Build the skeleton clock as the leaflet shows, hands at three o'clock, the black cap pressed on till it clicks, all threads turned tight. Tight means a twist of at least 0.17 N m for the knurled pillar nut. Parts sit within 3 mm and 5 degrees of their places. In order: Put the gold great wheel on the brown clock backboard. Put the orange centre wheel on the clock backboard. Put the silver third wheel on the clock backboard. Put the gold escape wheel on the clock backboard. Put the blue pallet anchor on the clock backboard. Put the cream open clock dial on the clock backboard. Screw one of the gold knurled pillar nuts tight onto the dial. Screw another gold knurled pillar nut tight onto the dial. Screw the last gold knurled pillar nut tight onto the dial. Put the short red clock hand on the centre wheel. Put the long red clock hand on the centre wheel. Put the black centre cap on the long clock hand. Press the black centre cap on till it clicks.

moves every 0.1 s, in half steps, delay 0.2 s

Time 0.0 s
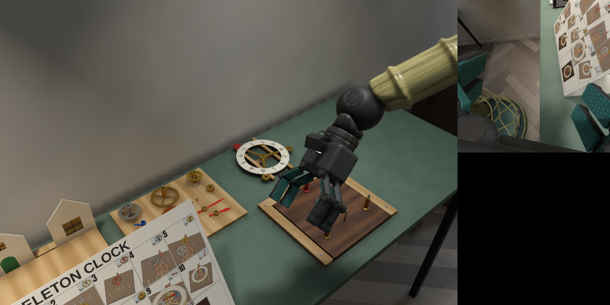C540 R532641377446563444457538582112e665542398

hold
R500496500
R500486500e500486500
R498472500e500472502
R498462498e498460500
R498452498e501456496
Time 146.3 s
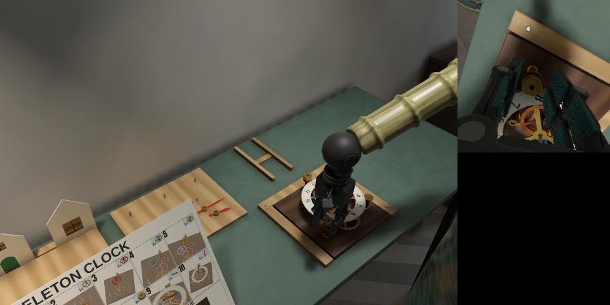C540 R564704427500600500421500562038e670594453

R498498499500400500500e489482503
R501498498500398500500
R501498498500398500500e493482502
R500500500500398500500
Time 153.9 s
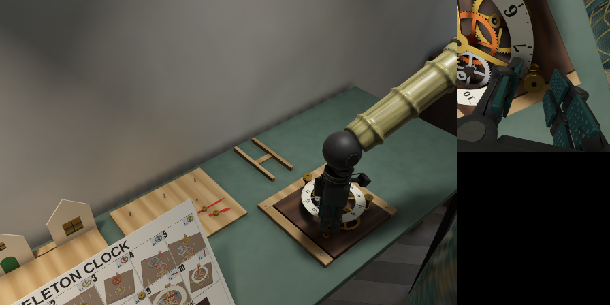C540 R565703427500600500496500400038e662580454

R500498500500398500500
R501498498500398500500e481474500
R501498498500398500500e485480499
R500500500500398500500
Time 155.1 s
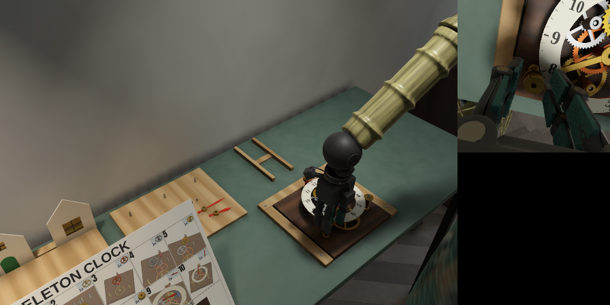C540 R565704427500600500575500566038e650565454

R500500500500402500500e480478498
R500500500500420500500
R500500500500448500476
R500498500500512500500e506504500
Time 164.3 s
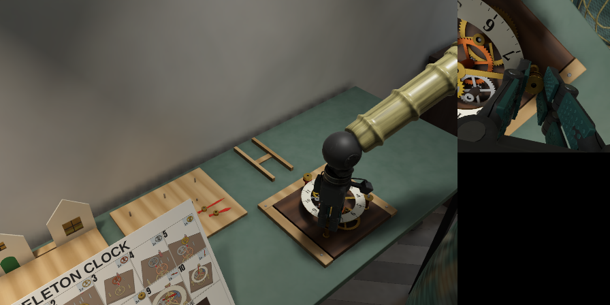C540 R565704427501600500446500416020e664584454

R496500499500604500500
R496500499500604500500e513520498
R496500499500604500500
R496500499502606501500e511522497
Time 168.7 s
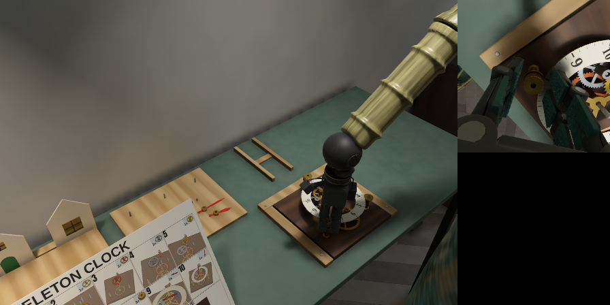C540 R565704427500600500524500597038e645560454

R501500498500552500500e514514502
R500500500500592500500e524524504
R498500499500604500500e528528505
R498500499500604500500e524528504
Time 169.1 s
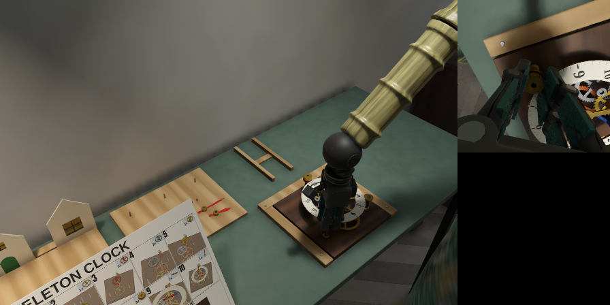C540 R565704427500600500504500600021e644559454

R498500499501604498500e524528504
R498500499501602498500
R498500499502604501500e525526502
R498500499502604501500e527530502
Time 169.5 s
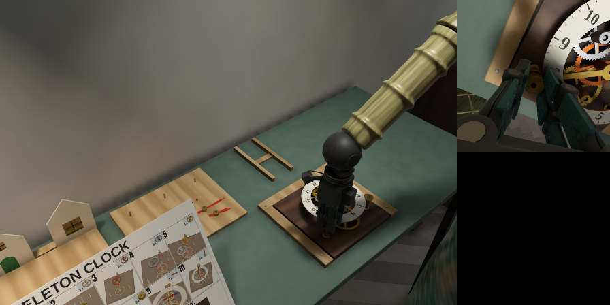C540 R565704427501600500574500568021e649565454

R498500499500602500500
R498500499500602500500e523526501
R498500499500602500500
R498500499500604500500e519526500
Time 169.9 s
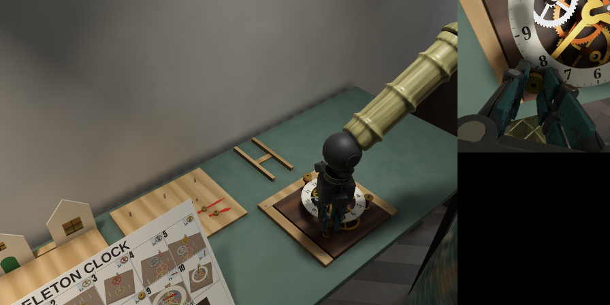C540 R565704427500600500600500505020e654570455

R498498499500604500500e517524499
R498498499500604500500e521526499
R498500499500602500500e515524499
R498500499500604500500e515524499
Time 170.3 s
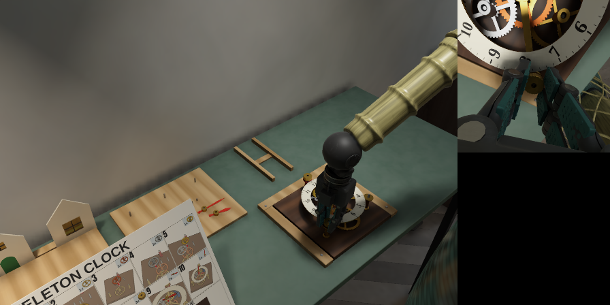C540 R565704427500600500567500426021e658576455

R498500499500604500500e515524499
R498500499500604500500e513524498
R498500499500606500500e513524498
R498500499500578500500
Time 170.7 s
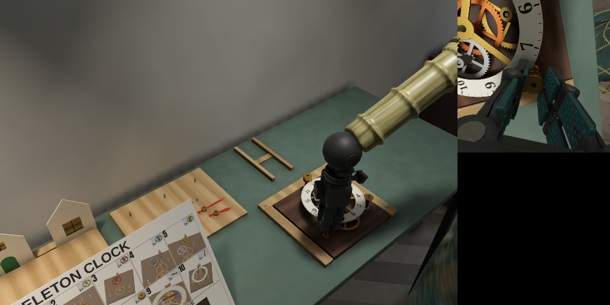C540 R565704427500600500506500400022e662581454

R498500499500534500500
R498500499500508500500
hold
hold
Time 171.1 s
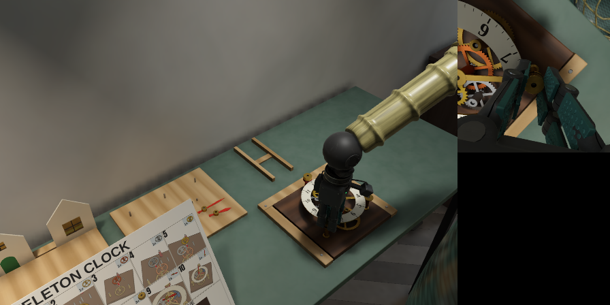C540 R565704427500600500445500416020e664584454

R498500499500526500500e503510499
R498500499500568500500e511520497
R498500499500568500500
R498500499500534500500
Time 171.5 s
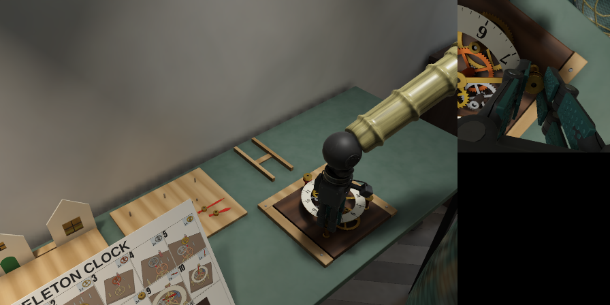C540 R565704427500600500443500418020e664584454

hold
hold
R496500499502544501500e504512499
R496500499502588501500
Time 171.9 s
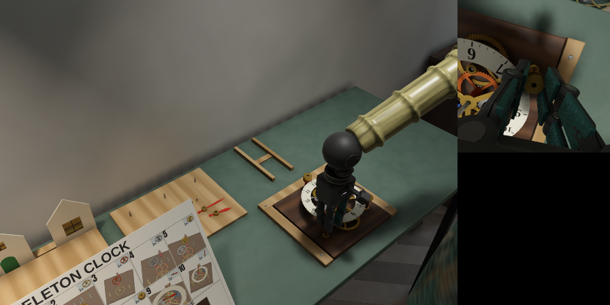C540 R565704427500600500417500444022e666586454

R498500499500604500500e511522497
R497500501498602499514
R498500499500552500500
R498500499500490500500e504506499
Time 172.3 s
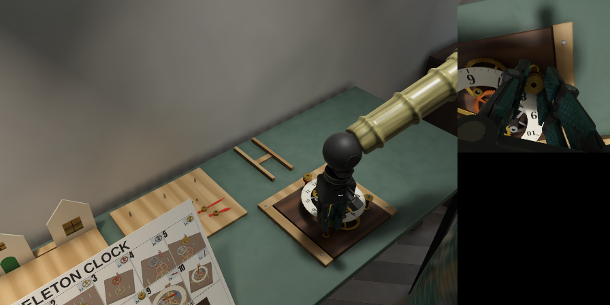C540 R565704427500600500402500482021e667589454

R499500497500450500500
R501498498499436502500
R500496500499438502500
R500496500500446500500e496490501
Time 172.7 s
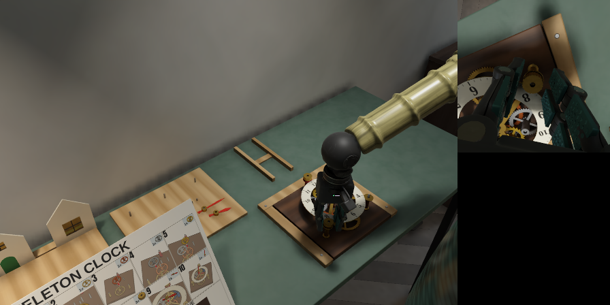C540 R564704427501600500400501498036e667590454

R500482500501464498500
R498462499500486500514
R492438499500488500500
R480420502500478500500e499462496
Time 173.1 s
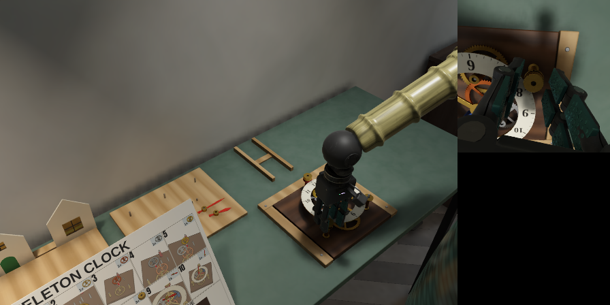C540 R565702427501600500409500459036e667587454

R450434505500468500500
R419464510500464500500
R401482514501464498500e401482520
R396486515501464498500e398490517
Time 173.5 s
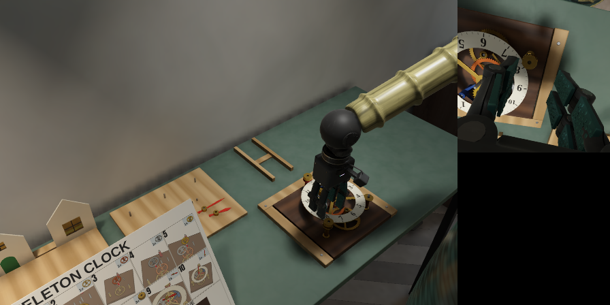C540 R559688428500600500416500445050e665579453

R401488512500462500500e401492512
R402488510499462502500e407492508
R400490510501464503500e406498503
R399490507502464501500e411498501
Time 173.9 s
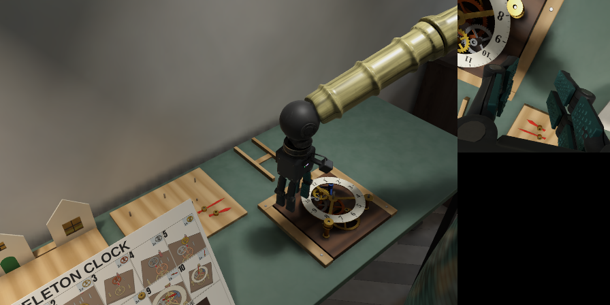C540 R538684431501600500435500424050e643576457

R398488505500464500500e408500498
R401490502499464502500e411504494
R401490500501464503500e415502491
R402492498502462501500e411510488
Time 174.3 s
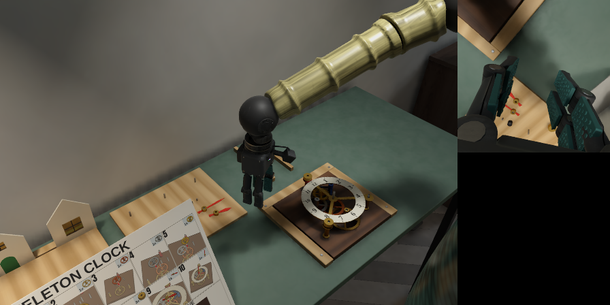C540 R515682432501600500459500409050e622576457

R401490495500462500500e414508485
R399490493499464502500e416506481
R401490489501464503500e413514478
R402492485501464503500e418514475
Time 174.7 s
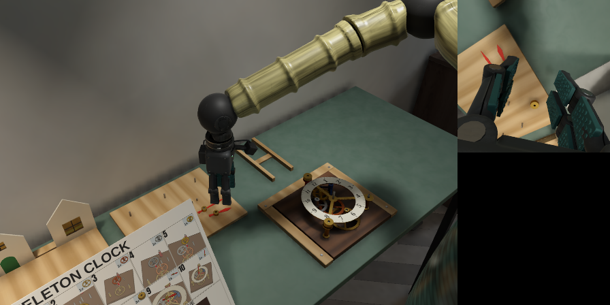C540 R493680432501600500486500401050e602577455

R407508482501464503500e414522472
R411528482502464501500e419530470
R435556485502462501500e438544476
R465584491501462503500e459556485
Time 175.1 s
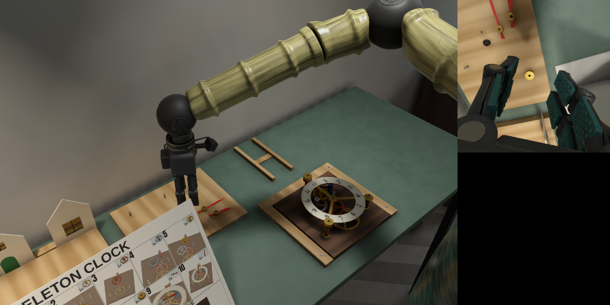C540 R472679429500600500514499401050e583581449

R487592496499464502500e477560493
R496588499499464502500e485556493
R498574499501468503500e487546494
R500554500502472501500e493536496
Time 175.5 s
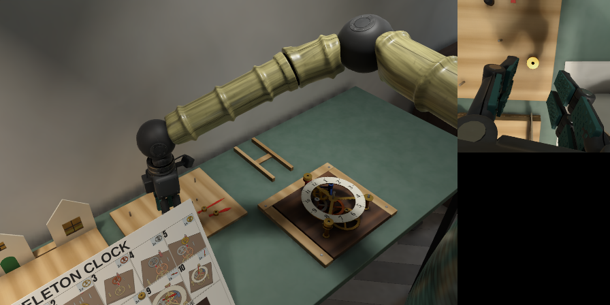C540 R462695426501600499541499409050e572592445

R502536501502478501500
R502524501500486500500
R500512500
R501504498500498500500
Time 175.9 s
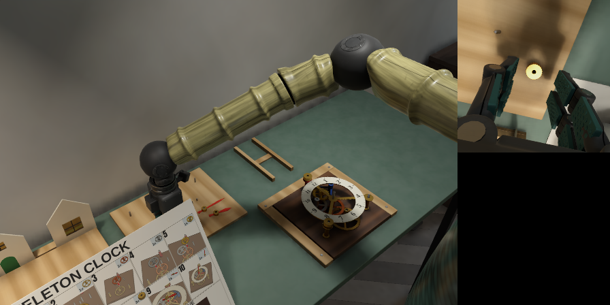C540 R462708426500600500560500420050e570600443

hold
hold
R500510500499500502487
R499522502
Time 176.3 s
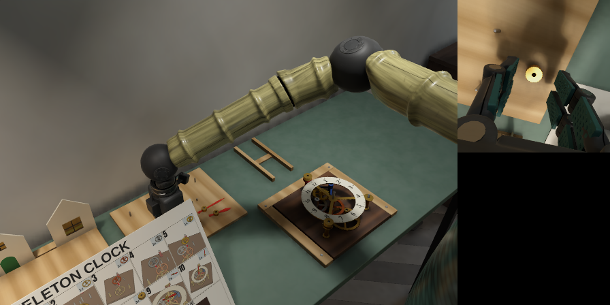C540 R462709426501600500563500422050e570601443

R502526501
R500524500
R500520500
R500516500e503512499
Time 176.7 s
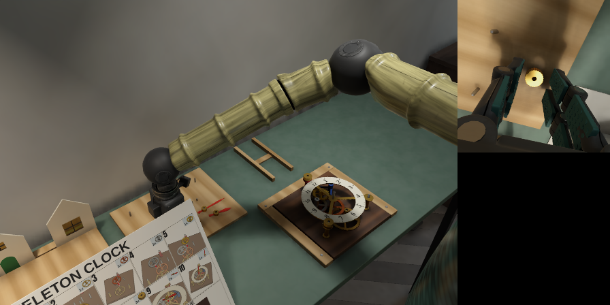C540 R462713427500600499563500422037e570603443

R500510500e504512499
hold
hold
R501500498502500501477
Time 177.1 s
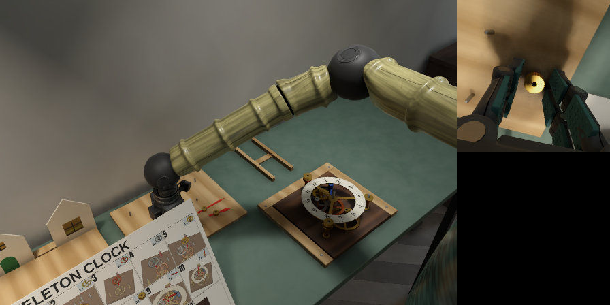C540 R462717427500600500563500422037e569606442

R500498500
hold
hold
hold
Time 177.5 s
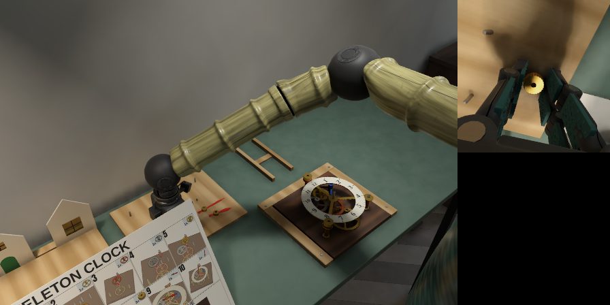C540 R462717427500600500563501422021e569606442

hold
R500480500500498500500
R500458500500494500500
R503428499500486500500e515458511
R505408497498476499500e518450514
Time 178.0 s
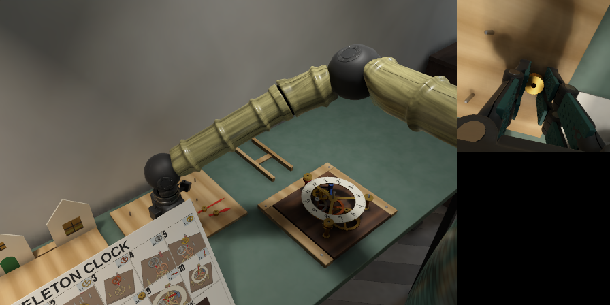C540 R462716427499600500563501423020e569604443

R508396502499472497500e523442514
R515394505499472497500e531442514
R532400510500472500500e546436519
R557424512500472500500e563452525
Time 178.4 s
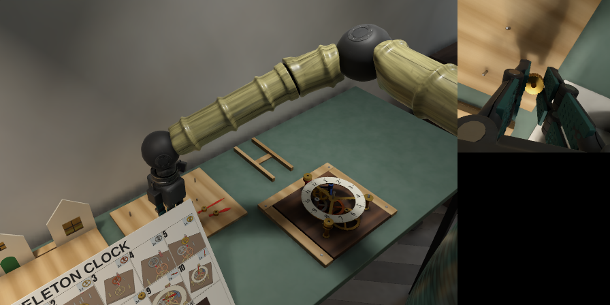C540 R463697427500600500574500433020e573594445

R579444521498472499500e579464530
R596472527499472497500e595474531
R604492529499470497500e598488530
R607500528499470497500e599496526
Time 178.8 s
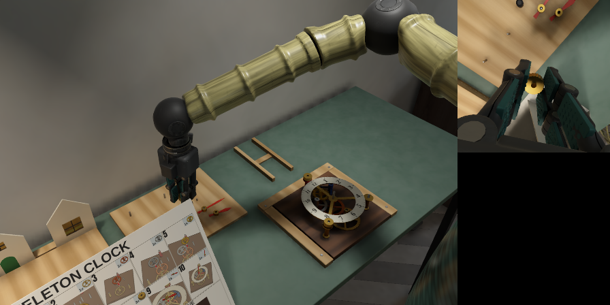C540 R474679430499600500587501451020e587582451

R607500526498472499500e605492521
R608504522500472500500e602496516
R606500522501472498500e601496512
R604498523499472497500e605492507
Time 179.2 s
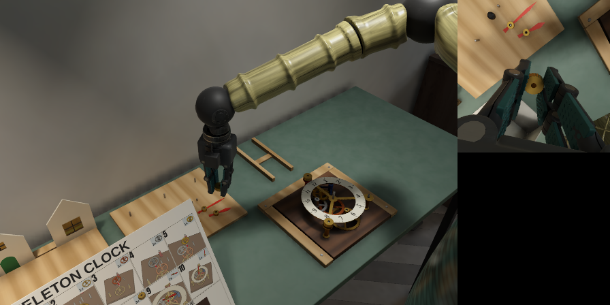C540 R497678436499600500596501471020e609580456

R605500521499472497500e604496502
R605500519501472498500e606498498
R608500518500472500500e607498493
R608502518498470499500e611498488
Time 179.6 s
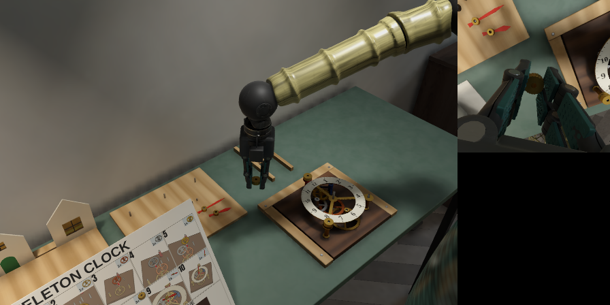C540 R520678441500600500600500492020e633579458

R606500516499472497500e604502483
R603500514501472498500e608504478
R604500515500472500500e608504472
R605500513500472500500e610506466
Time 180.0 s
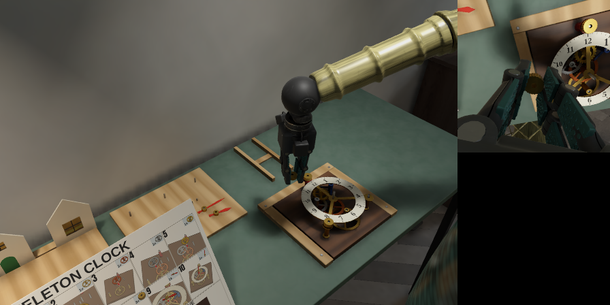C540 R544678445499600500599501514020e657579455

R605500513501472498500e609510462
R604506510501472498500e607516457
R599516511501472498500e599520454
R598532509501472498500
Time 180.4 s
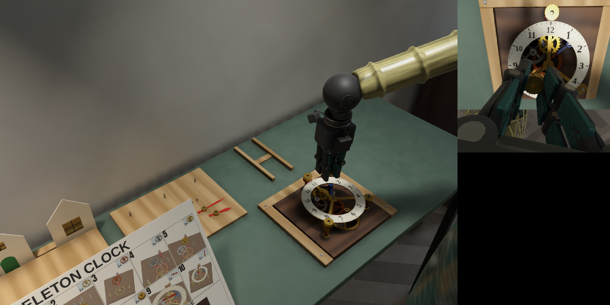C540 R568679448499600500593501535020e682581448

R590546506498472499500
R578554506500472500500
R553556505501474498500
R527552500501476498500
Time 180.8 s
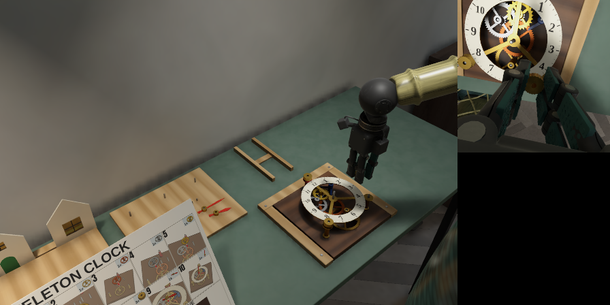C540 R590685451499600500584501555020e702586438

R506540500500482500500
R500526500500488500500
R500512500500494500500
R501504498
